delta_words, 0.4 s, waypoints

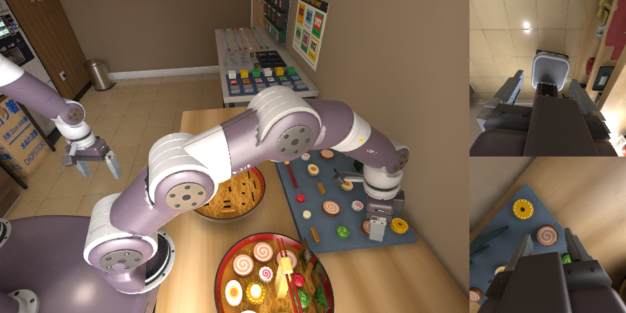R 347 533 326, 24 97 -10, -42 1 -91, 67. L -441 516 513, 0 100 0, 100 0 -9, 94. Base. Camera 594, -2 67 75, 100 3 0

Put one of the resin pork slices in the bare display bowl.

R right 2 down 22 away 3 L right 0 tipaway 0 B500500500
